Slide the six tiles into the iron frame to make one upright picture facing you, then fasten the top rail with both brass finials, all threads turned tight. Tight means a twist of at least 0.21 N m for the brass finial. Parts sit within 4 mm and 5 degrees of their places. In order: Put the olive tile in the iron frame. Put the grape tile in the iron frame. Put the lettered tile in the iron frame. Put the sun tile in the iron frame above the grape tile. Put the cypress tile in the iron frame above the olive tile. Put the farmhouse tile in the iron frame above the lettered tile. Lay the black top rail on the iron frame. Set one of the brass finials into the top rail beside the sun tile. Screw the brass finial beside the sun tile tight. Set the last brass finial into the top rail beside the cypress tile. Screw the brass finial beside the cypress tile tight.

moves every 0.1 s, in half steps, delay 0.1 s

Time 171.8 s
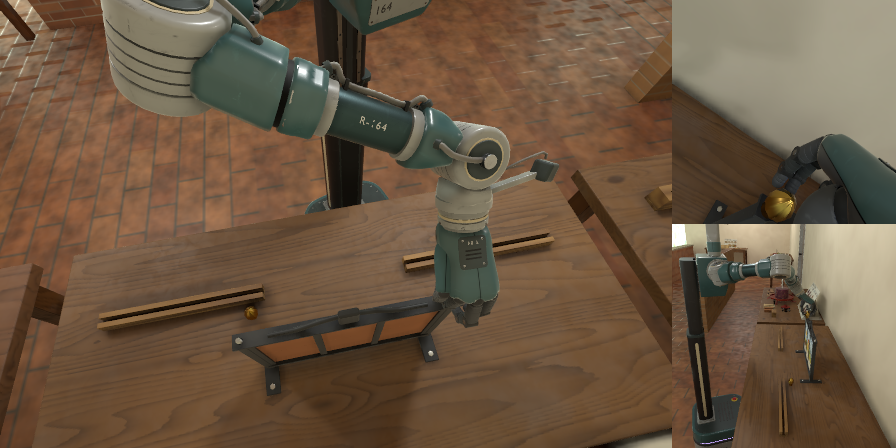C561 R539627291499600500523500403032t515523624i524570625m506570625r490540562l478540556e459546324

R501500504502408500500r500500502
R500500502501418498500r500500502l500500502
R500498500501428498500
R500500500501436498500l501500501
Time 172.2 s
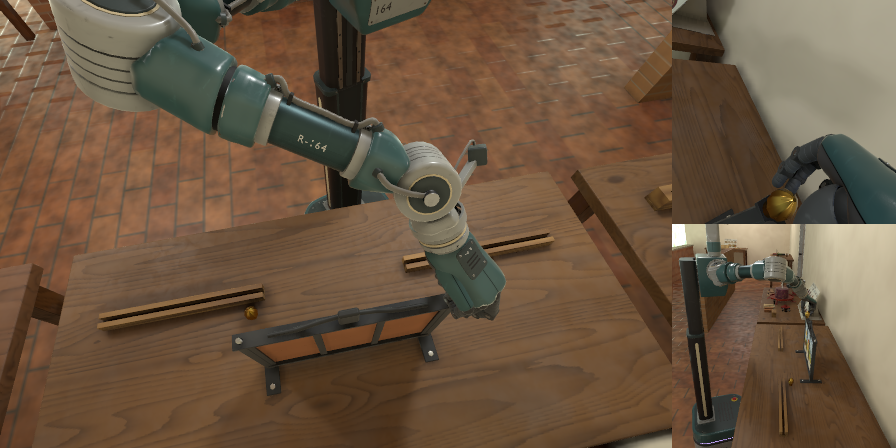C561 R539627292499600500576500435032t515523624i524570625m506570625r490540565l478539559e447547328

R500500500502440500500
R500500502500438500500
R499498502500436500500
R499498502500434498500
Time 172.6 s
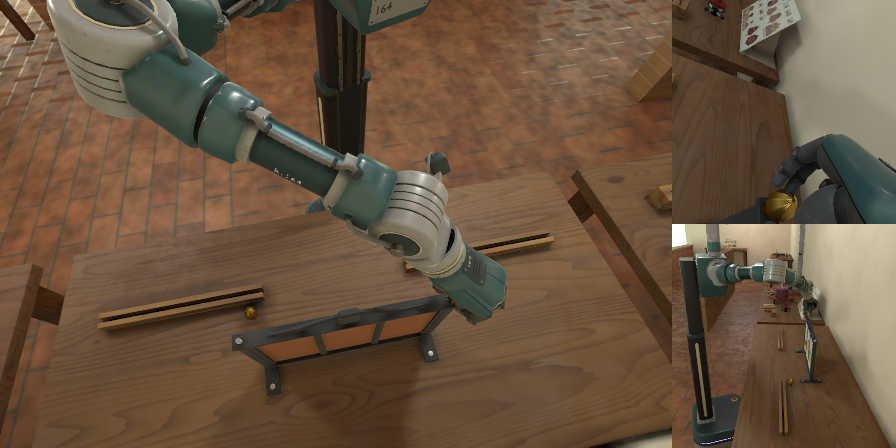C561 R538627291499600500598501478032t515523624i524570625m506570625r490540566l479539559e445552328

R501498504500428498500
R501500504500414500500
R501500504500402500500e564536475
R501500504502392500500
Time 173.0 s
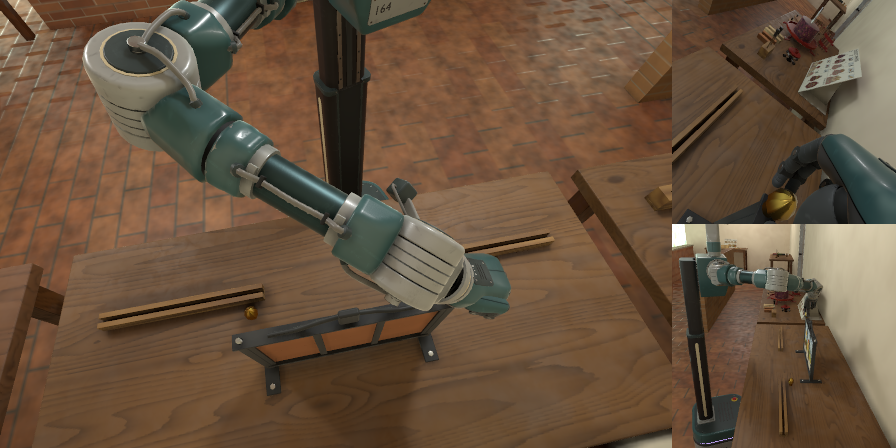C561 R538627291500600500594500535032t515523624i524570625m506570625r490540566l479539559e451561325

R501498504500388500500
R501498504500386502500e616514479
R500498502500386502500
R500498502500386502500
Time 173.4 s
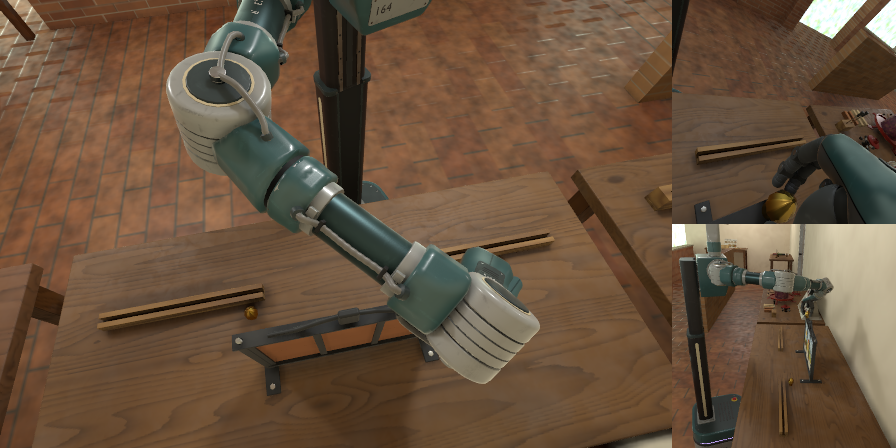C561 R538626291501600500542499591032t515523624i524570625m506570625r490540566l479539559e472564320

R499500502499386502500e617504499
R499498502499388502500
R499496502499390502500
R499496502499404502500e560488509
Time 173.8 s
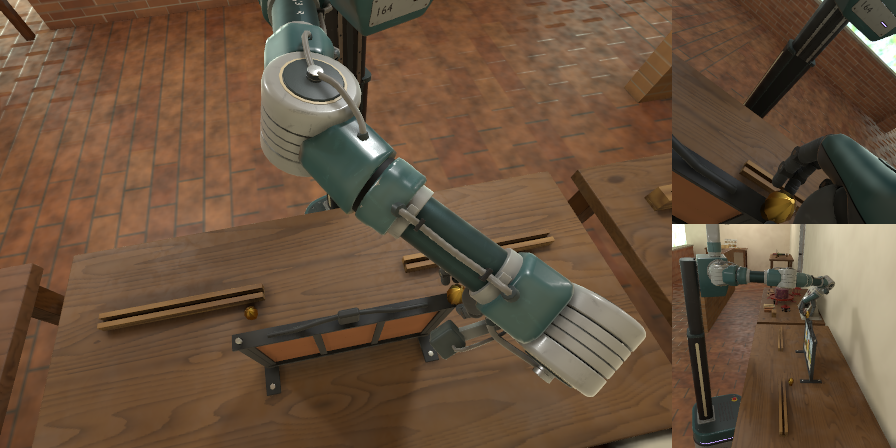C561 R538627291502600502467499594032t515523624i524570625m506570625r490540566l479539559e490565321

R498498500497424503500
R498498500497456503500
hold
R500498500499498502500
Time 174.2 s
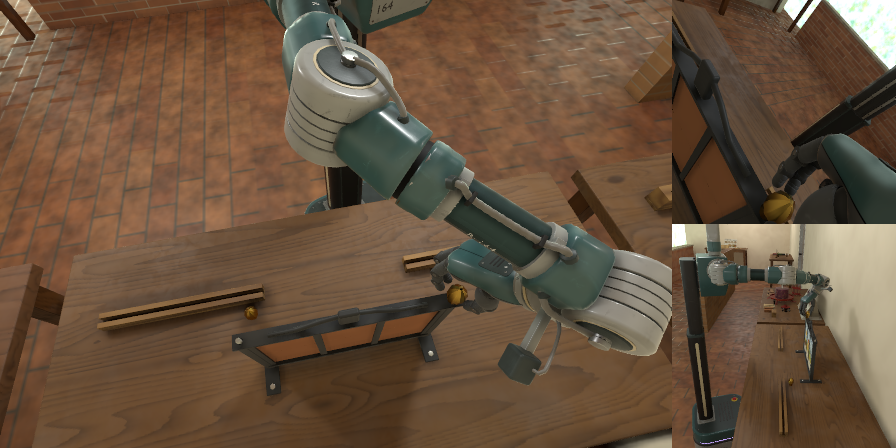C561 R538627291501600501436500577032t515523624i524570625m506570625r490540566l479539559e495562321

R500498502
Ri500499500m500499500
R501498504498502500500t500504500i500495500m500495500
R500498502498504500500
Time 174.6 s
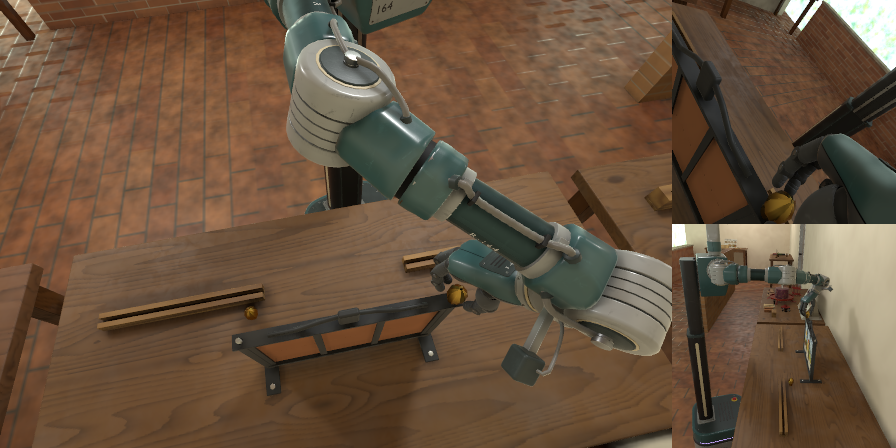C561 R538627291500600501436499577029t515524624i524568625m506569625r490540566l479539559e495562322

R502500501500504500500t500504500i500495500m500495500
R501500504500504500500t500499500i500495500m500495500
R501500504500506500500i500495500m500499500
R501498504500512500500t500504499i499499499m500498499
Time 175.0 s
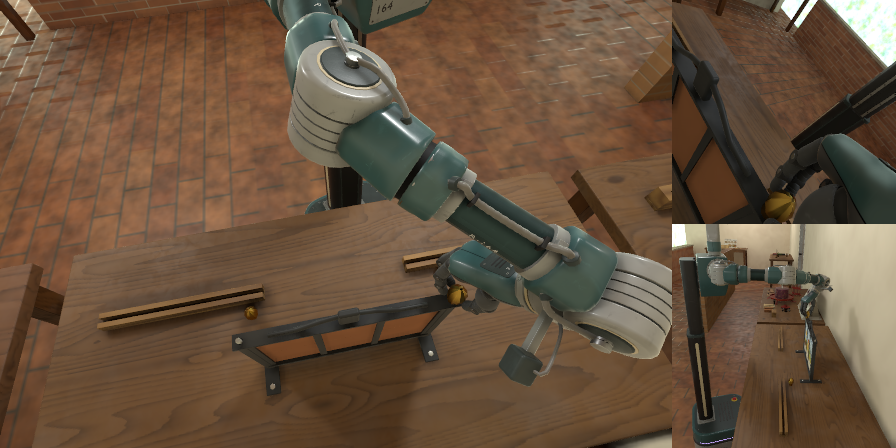C561 R538627291500600501439499579024t515525624i524563626m506565626r490540566l479539559e495563322

R501500504500532500500t501510498i499497499m500496498r500500498l500500499
R501500504498556500500t501513497i499495498m500494497r500500497l500500497e485506495
R501500504498582500500t501509498m500495498
R499498506498600499500t501509498m500495498r500500497l501500497
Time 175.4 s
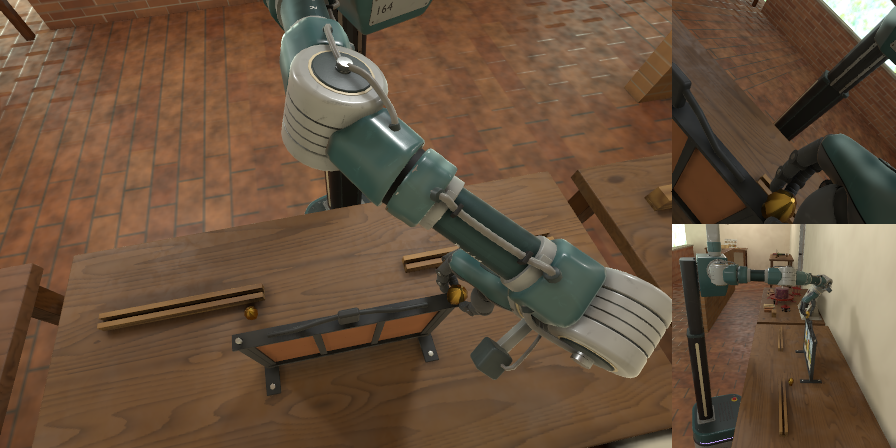C561 R538627291499600500470500595021t515527624i524563625m506565625r490540563l479539557e491564321

R499500504500610498500t501510498i498494498m500494498r500500497e418508491
R501500504500612498500l501501498
R501500504500612500500t503512497m499493498r500500497l500500498
R501500504500612498500t503513497i499493498l500500498e383494511
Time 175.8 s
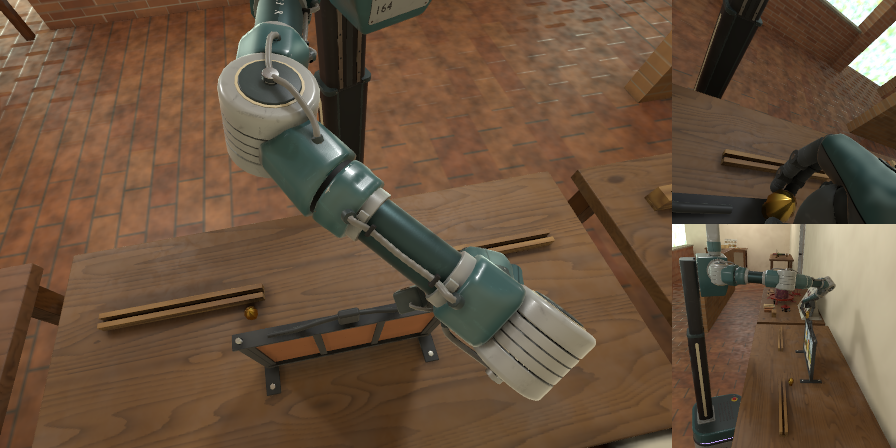C561 R538627291500600500545500589021t514527624i524563625m506564625r491540560l479540554e472565320

R503500503498614499500r500501497l500500498
R503500503498614499500l500501498
R501500504498608499500
R501500504500598498500r499501499l500501499e434466524
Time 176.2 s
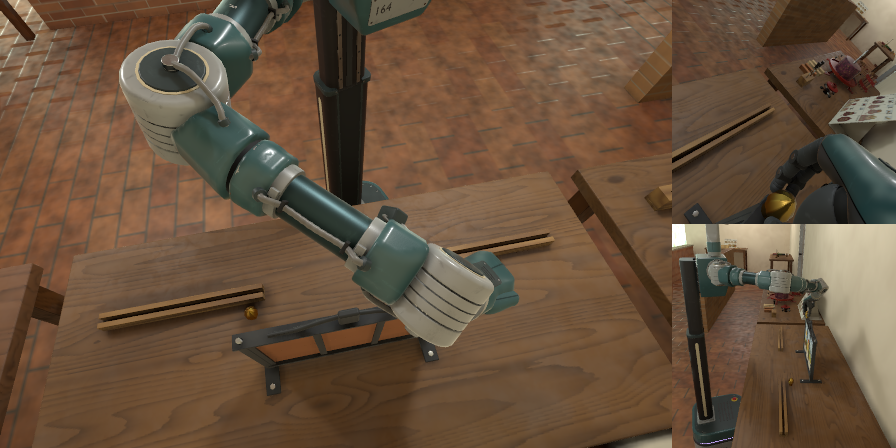C561 R539627291500600500592500540021t515527624i524563625m506564625r491541557l479540552e455563323

R503500503500590498500
R502498501500582500500
R501498504498570500500r500502499l500501499
R501498504498542500500
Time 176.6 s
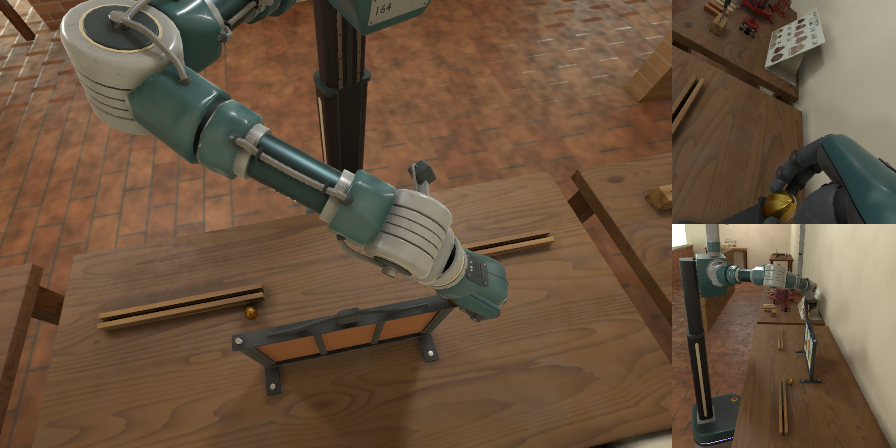C561 R539627291500600500597500476021t515527624i524563625m506564625r490542556l478541551e444552328

hold
R500500502500504500500e504494499
hold
R501498504500500500500
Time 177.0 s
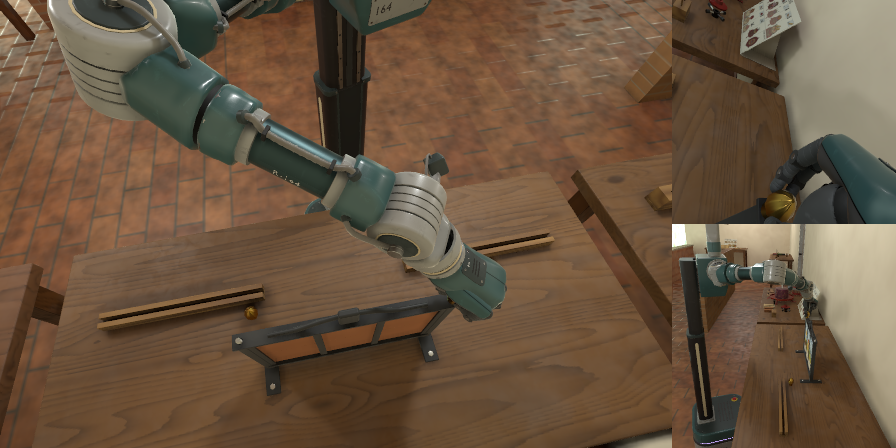C561 R539627291500600500595500468021t515527624i524563625m506564625r490543556l478542550e444550328

Rt501511497i499494499m500495498
Rt501509498i499496499m500496498
R503498503500506500500t501515496i498492498m500493497l500499501
R503500505500516500500t502522493i498489496m500489496e496504501
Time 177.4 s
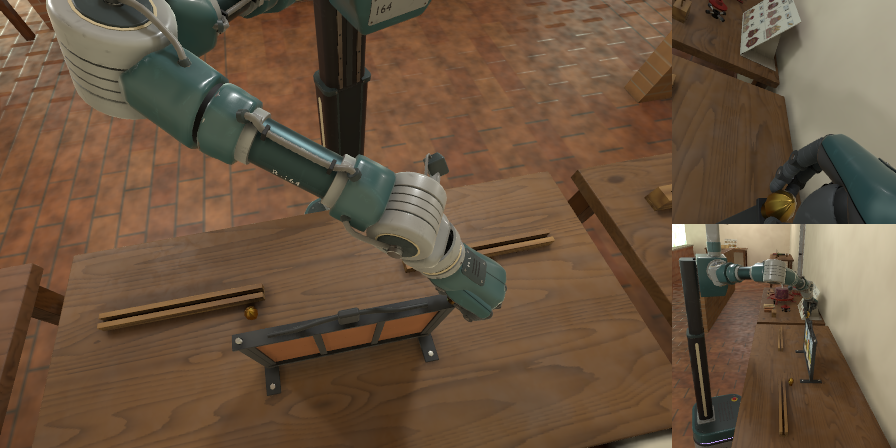C561 R539627291500600500595500468021t515527624i524563625m506564625r490543556l478542550e445550328

R505500505500532500500t502523493e496516499
R503500503500548500500t503524492i498488496m500488495l501500500e498518499
R503500503500560500500t505529489i498487495m500486494
R502498501498566500500t506531488i498486495m500485493
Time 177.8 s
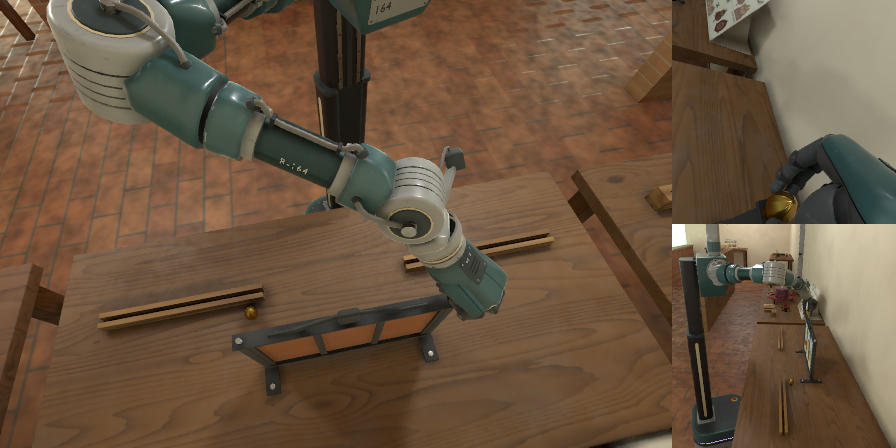C561 R539627291500600500581500441020t513528624i524561625m506564625r490543556l478541551e444552328

R502498501498566500500t506533486i497484494m499484492
R504498501500566500500
R504498501500566500500
R502498500500568500500m500484493e546494485
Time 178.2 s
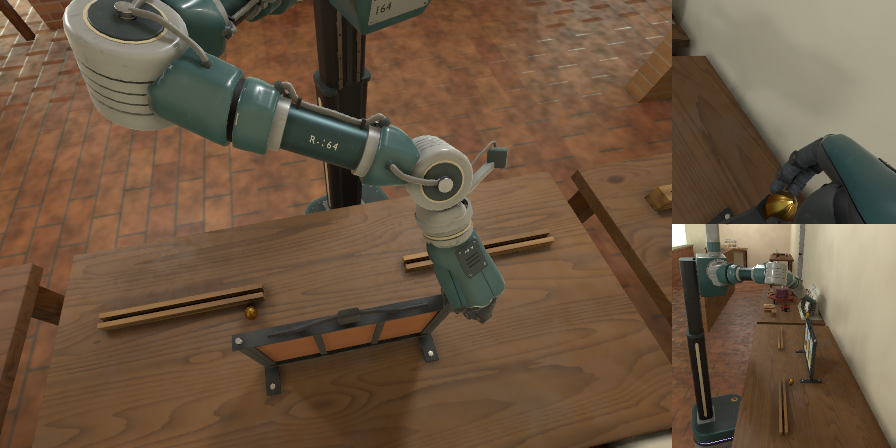C561 R539627291500600500546500411019t513528624i524561625m505563625r490543556l478541551e449553326

R502498500498568500500
R502496500498566500500
R502496500500566500500
R500498500500568502500
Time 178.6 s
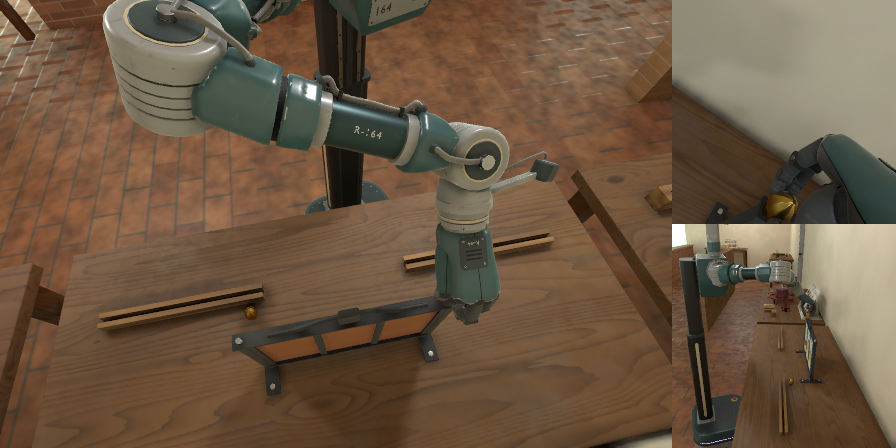C561 R539627291501600499508499400019t512528624i524561625m506564625r490543556l478541551e457552324

R500496500500568502500t509534486e561502488
R500496500500568502500
R500496500500566500500e562498494
R500498502500566500500e561496496
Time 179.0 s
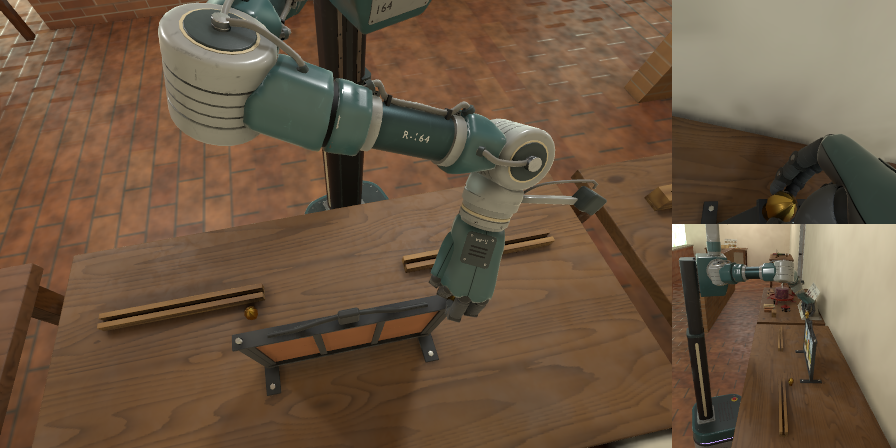C561 R539627291500600500457500410019t512528624i524561625m506564625r490543556l478541551e471553321

R500496502500568500500
R499496502500568502500
R499496502500568502500e547516499
R499496502500568502500t512534486i498486495m499482492
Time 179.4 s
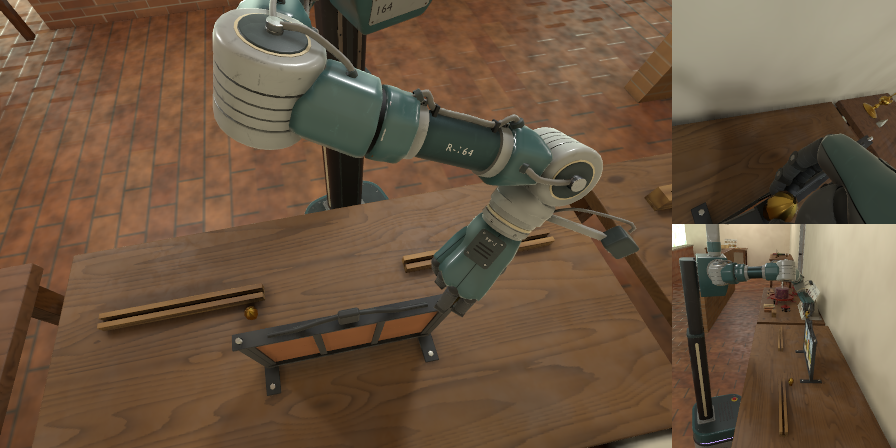C561 R539627290500600500425500433019t510528624i524560625m506564626r490543556l478541551e479554320

R497496505500560500500e537510501
R497496505500544500500t516534486e531496503
R499496504500530500500
R499496504500524500500e521492503
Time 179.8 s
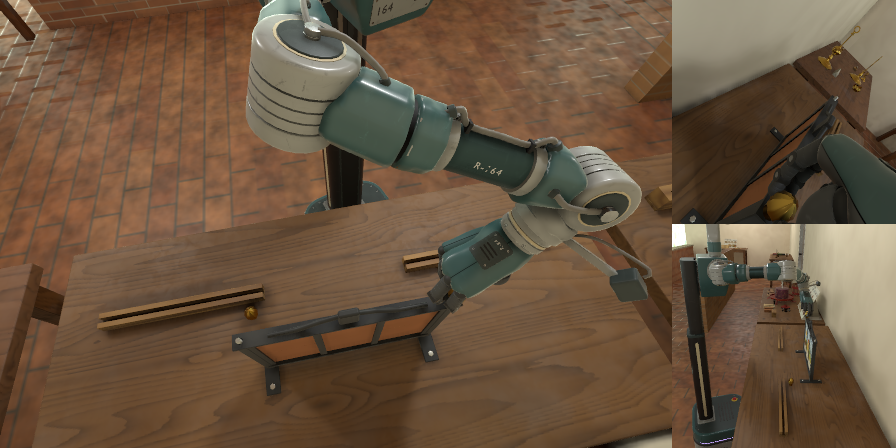C561 R539627290500600500406499466017t507529623i525558625m506564626r490543556l478541551e487555321

R501498504500498500500t518534486i496488495m499481491e500504500
Re496506499
R499498504500492500500t520533486i496487495
hold
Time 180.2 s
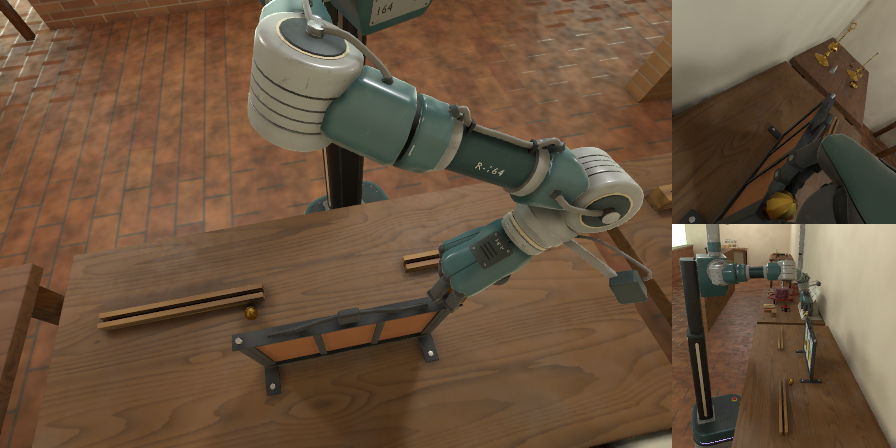C561 R539627290500600499407500464018t508529623i525559625m507564626r490543556l478541551e487555321

R500498502
Rt515528490i496488495m498484493
Rt507511498i498496499m499494498
Rt500499500i500501500m501500500
Rt500499500m501501500
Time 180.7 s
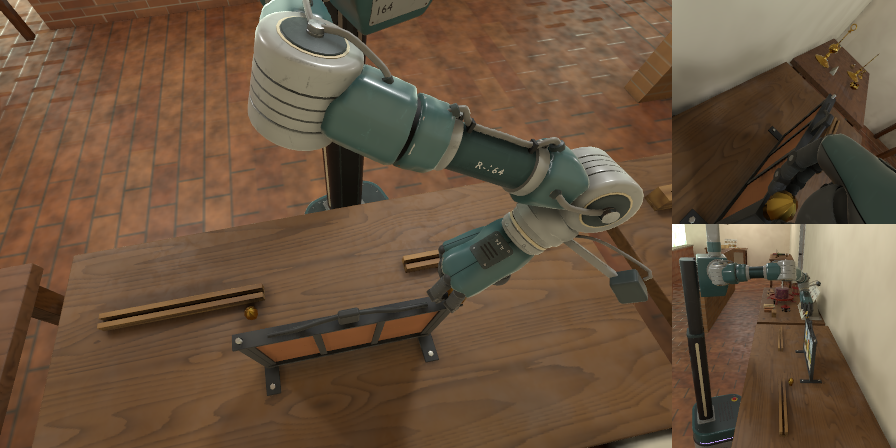C561 R539627290500600499407499464019t509528624i525559625m506565626r490543556l478541551e487555321

Rt501499500i500502500m501502500
Rt501499500i500502500m500502500
Rt502497500i500506500m500505500r500499501l500500501
Rt504495500i499509500m500506499r500498503l500500503
Rt505497500m499503499r500499503l500499503
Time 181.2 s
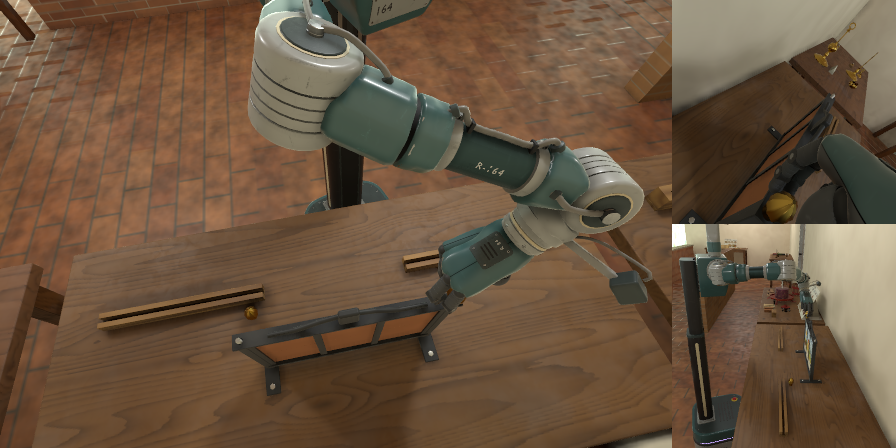C561 R539627290500600499406499465028t510524624i526565625m507569626r490543557l478541552e487555321

Ri499504500r500498506l501498505
Rt502501500i499501500r500500504l500499503
Rt501501500r500500503l500500503
Rr500500502l500500502
